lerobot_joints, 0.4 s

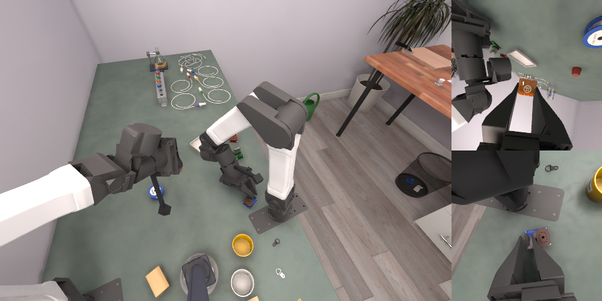R joints 28 11 132 70 89 3, 143 -248 22, -49 -23 -84, -42 91 -1, 18. L joints 61 -6 118 18 105 25, 280 -40 148, 59 -53 -61, 55 82 -18, 30. Camera -91 -33 640, 57 -27 -78, -43 -90 0
{"right_j1.pos": 28.2, "right_j2.pos": 11.2, "right_j3.pos": 132.0, "right_j4.pos": 69.5, "right_j5.pos": 88.7, "right_j6.pos": 3.5, "right_grip.pos": 24, "left_j1.pos": 60.9, "left_j2.pos": -6.2, "left_j3.pos": 117.9, "left_j4.pos": 17.5, "left_j5.pos": 105.2, "left_j6.pos": 25.0, "left_grip.pos": 40}

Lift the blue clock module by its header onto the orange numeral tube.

{"right_j1.pos": 28.2, "right_j2.pos": 11.6, "right_j3.pos": 132.1, "right_j4.pos": 69.5, "right_j5.pos": 88.7, "right_j6.pos": 3.3, "right_grip.pos": 7, "left_j1.pos": 62.9, "left_j2.pos": -5.1, "left_j3.pos": 119.2, "left_j4.pos": 15.7, "left_j5.pos": 107.5, "left_j6.pos": 21.8, "left_grip.pos": 27}
